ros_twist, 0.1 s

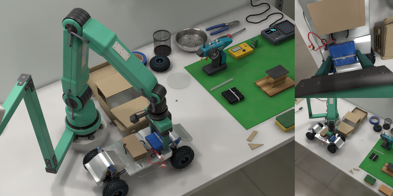R 316 -49 113, 0 0 -100, -72 70 0, 74. Camera 655 -1146 1429, -23 68 -70, 96 26 -6

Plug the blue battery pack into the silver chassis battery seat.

twist: {linear: {x: 0.000, y: 0.006, z: 0.012}, angular: {x: 0.00, y: 0.00, z: 0.00}}
gripper: {position: 0.064}
